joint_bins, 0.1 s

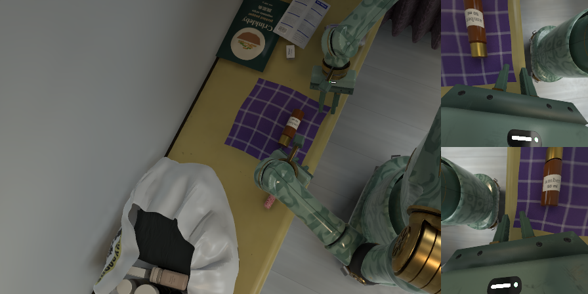R joints 68 43 -91 109 93 -62 152, 397 -88 698, -11 46 -88, 96 28 2, 22. L joints 16 4 -13 110 87 -138 152, 394 92 697, -10 -46 -89, -96 27 -3, 24. Torso joints 232. Base. Camera 267 389 1890, 27 -20 -94, -87 -47 -15

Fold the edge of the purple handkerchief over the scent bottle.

127 127 128 126 127 129 127 51 128 127 129 125 124 132 122 55 128 128 128 128
